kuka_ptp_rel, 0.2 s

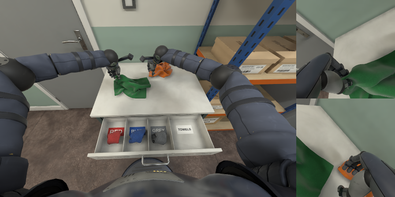R joints 83 19 -88 62 -116 54 -144, 727 -82 893, 1 0 -100, 97 24 1, 41, tips 13 18 122, 21 73 126, 4 74 125, -13 74 121, -28 76 109. L joints 97 26 -109 79 62 -65 81, 681 150 904, -1 0 -100, -95 -30 1, 2, tips 17 -36 125, 21 -54 127, 1 -52 126, -13 -47 122, -28 -49 109. Torso joints 645. Base. Head -5 52. Camera 125 -6 1350, 61 -5 -79, -9 -100 0

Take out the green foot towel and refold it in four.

R: PTP_REL {A1 -0.33, A2 -1.18, A3 -0.52, A4 -1.02, A5 -1.49, A6 -0.42, A7 1.76}
R: GRIP(40.2)
R: SET_thumb({thumb_x 0.7, thumb_y 0.9, thumb_z 0.9})
L: PTP_REL {A1 0.11, A2 0.33, A3 0.53, A4 -1.94, A5 0.85, A6 2.11, A7 -5.15}
L: GRIP(0.0)
